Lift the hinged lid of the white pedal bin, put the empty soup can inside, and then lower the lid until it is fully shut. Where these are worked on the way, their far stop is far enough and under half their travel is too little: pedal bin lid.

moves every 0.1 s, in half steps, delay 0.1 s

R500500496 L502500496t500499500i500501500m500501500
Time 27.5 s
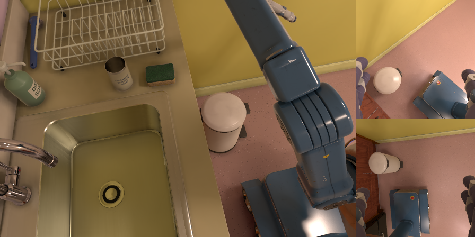C562 R709634425470593521595526519126t500425646i512574647m488574647e723604332 L550630397551576540576481438126t500575645i512426647m488426647e548600295

L501508503499498502500t500488500i500512500m500512500
L502524516499498506500i500512500m500512500
L502548534499498513500t500489500i500511500m500511500
L503568547496496518500t500493499i500511499m500511499
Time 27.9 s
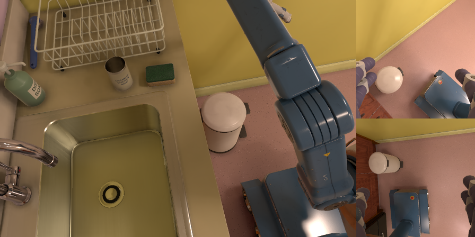C562 R709633425470593521595526518126t500425646i512574647m488574647e723604332 L550635401548578540577484439108t500563646i512438647m488438647e549600298

L504582554497494521500t500494500i500511500m500511500
L505590557498494523500t500494500i500511500m500511500
L504592554500494524500t500494500i500512500m500512500
L505592553500494524500t500493500i500512500m500512500
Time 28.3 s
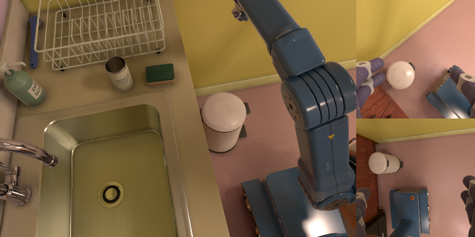C562 R709633425470593521595526518126t500425646i512574647m488574647e723604332 L550654414533586540581496442087t500556646i512451647m488451647e555601308

L507596549500494524500t500492500i500512500m500512500
L507598547501492522500t500491500i500512500m500512500
L509598543503492523500t500491500i500510500m500510500
L509602539503494523500t500491500i500505500m500505500
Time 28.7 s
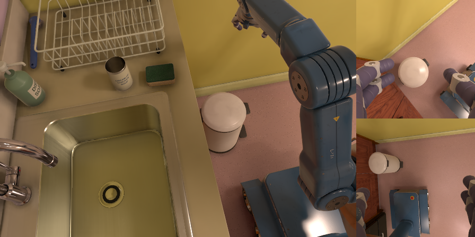C562 R709633425470593521595526518126t500425646i512574647m488574647e723604332 L551675425516590541583510446063t500546646i512465647m488465647e562604320

L510602535503496523500t500491500i500504500m500504500
L510602531503496523500t500489500i500502500m500502500
L512602527501496522500t500495499i500507499m500507499
L514606524502496521500t500495500i500501500m500501500
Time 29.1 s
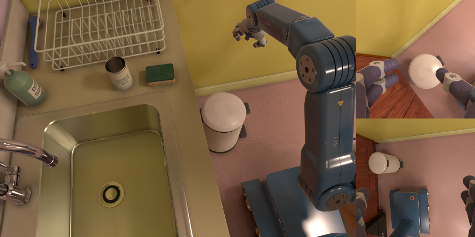C562 R709633425470593521595526518126t500425646i512574647m488574647e723604332 L553697432499591541582524448048t500535646i512469647m488469647e570609332

L515608520500498520500t500493499i500505499m500505499
L517610516500498520500t500498500i500498500m500498500
L520606513501500518500
L522608510500502515500
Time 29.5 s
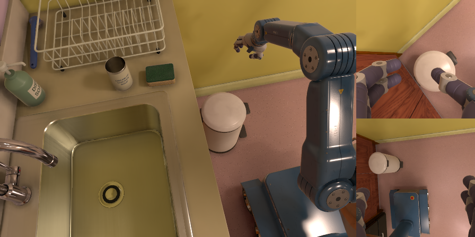C562 R709633425470593521595526518126t500425646i512574647m488574647e723604332 L556720437486590541578535449044t500531645i512471646m488471646e577620344

L523608508498504514500
L524608504499504513500
L528606502500506511500
L529606498500506511500
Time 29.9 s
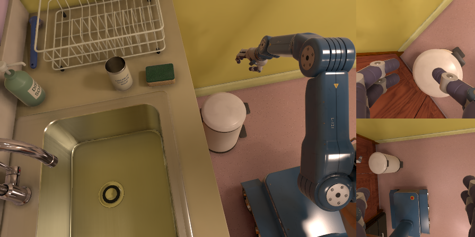C562 R709633425470593521595526518126t500425646i512574647m488574647e723604332 L560744439479589540573542446045t500532645i512470646m488470646e583634354

L533606495498508510500
L533606491499510508500
L534604489499510506500
L537604486500510509500
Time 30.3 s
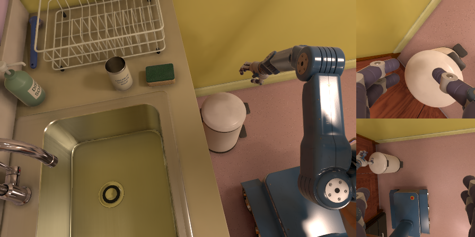C562 R709633425470593521595527518126t500425646i512574647m488574647e723604332 L567767438476589540567545440046t500532645i512470646m488470646e586651360

L540604483502512510500
L539600480505512509500
L544602476507514510500
L545598474511516509500
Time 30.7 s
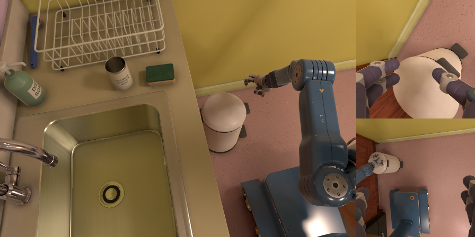C562 R709633425470593521595527518126t500425646i512574647m488574647e723604332 L576789436474586543558550436046t500532645i512470646m488470646e590670363

L544592471516516509500
L540586470518516508500
L535568472517514506500
L526546477514510502500
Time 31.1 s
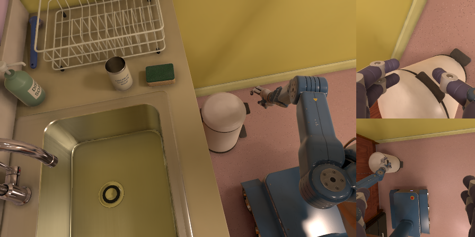C562 R709633425470593521595527518126t500425646i512574647m488574647e723604332 L585808432475580555548560436046t500532645i512470646m488470646e593688362

L514520484509506500500
L503504488
hold
hold
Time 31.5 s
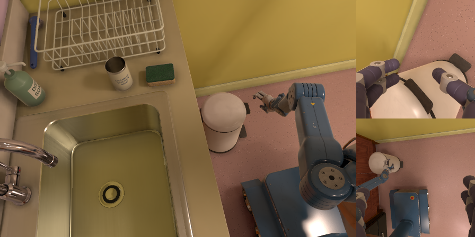C562 R709633425470593521595527518126t500425646i512574647m488574647e723604332 L587811431476577559546562437046t500532645i512470646m488470646e593691361

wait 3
L497494492
hold
hold
L496496494501500503500
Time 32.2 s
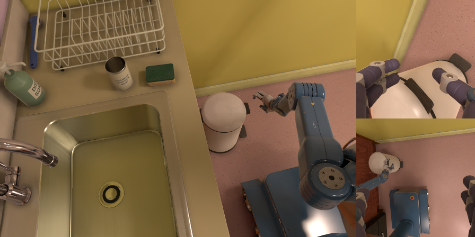C562 R709633425470593521595527518126t500425646i512574647m488574647e723604332 L587811431476577559546562437046t500532645i512470646m488470646e593691361

L486504496506498505500
L475516497509494509500
L463528499515490511500
L458530501518490514500
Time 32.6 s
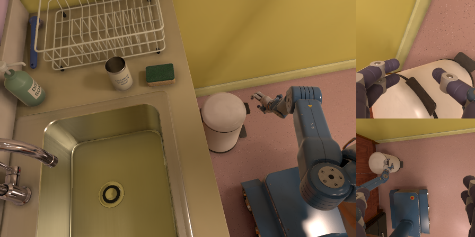C562 R709633425470593521595527518126t500425646i512574647m488574647e723604332 L582814432470572562545568443046t500532645i512470646m488470646e591698359

L459528499516492514500
L461520498512492512500
L470508493508492510500
L476496489504492511500
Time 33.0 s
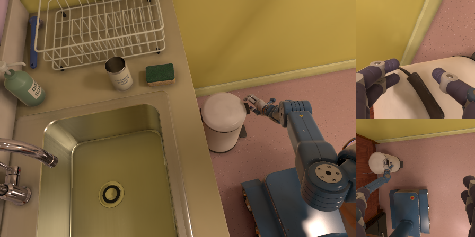C562 R709633425470593521595527518126t500425646i512574647m488574647e723604332 L574820434460563566542577452046t500532645i512470646m488470646e588711354

L479490488502494510500
L481488489501494507500
L487484490
L493480490500496500500
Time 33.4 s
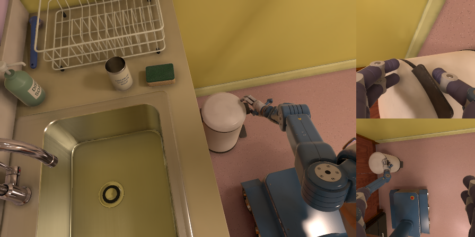C562 R709633425470593521595527518126t500425646i512574647m488574647e723604332 L570819433454561565539579454046t500532645i512470646m488470646e588712354

L497476492499496497500
L498472495500494496500t500499500
L496468494497494492500
L494462493496490489500
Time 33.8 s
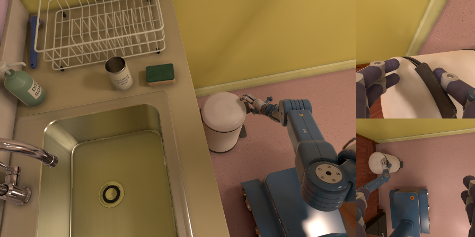C562 R709633425470593521595527518126t500425646i512574647m488574647e723604332 L570815433454563563544578455046t500533645i512470646m488470646e588706357

L489450495494486484500
L485440495492480479500
L478430495494478475500t500498500
L475426493494476473500
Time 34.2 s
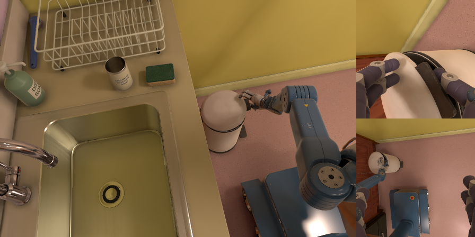C562 R709633425470593521595527518126t500425646i512574647m488574647e723604332 L567804433456572554560568458046t500533645i512470646m488470646e588689362

L467424490494474473500
L464424488496474474500
L460424486498472475500
L456426485500472476500
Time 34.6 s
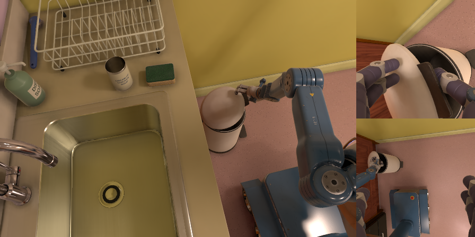C562 R709633425470593521595527518126t500425646i512574647m488574647e723604332 L560790432461581545578555469046t500532646i512470646m488470646e584670364

L451428482503472475500
L446432478504472477500
L443436476505470478500
L438438477506470481500
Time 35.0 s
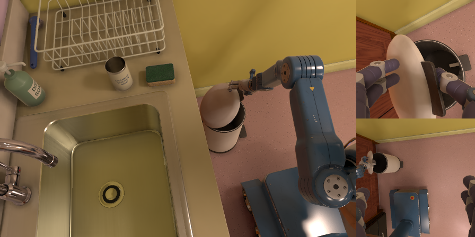C562 R709633425470593521595527518126t500425646i512574647m488574647e723604332 L550776430467586539591540488045t500532646i512470646m488470646e576655362

L437444474507470484500
L433448472509468484500
L431454473510468487500
L426456474510468487500
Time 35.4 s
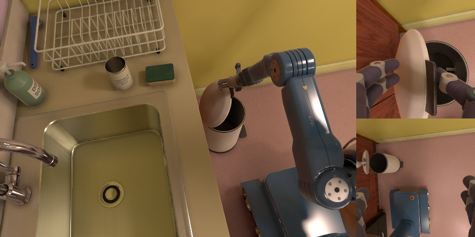C562 R709633425470593521595527518126t500425646i512574647m488574647e723604332 L536765428469588537595529511045t500532646i512470646m488470646e564645357

L425462473510466487500
L424468475511466490500
L422474474510466492500
L424478475510468492500
